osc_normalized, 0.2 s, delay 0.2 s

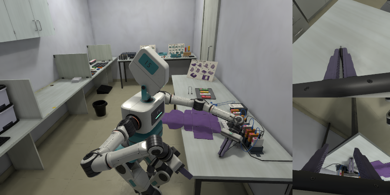R 428 -329 212, 33 47 -82, -82 57 0, 70. L 561 83 21, -29 -64 -71, -91 41 0, 9. Base. Camera 588 -924 860, -45 79 -40, 88 47 -6

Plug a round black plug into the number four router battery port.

[0.000, 0.000, 0.000, 0.000, 0.000, 0.000, -0.09, 0.021, 0.056, 0.263, 0.094, -0.200, -0.053, 1.00, 0.000, 0.000, 0.000]
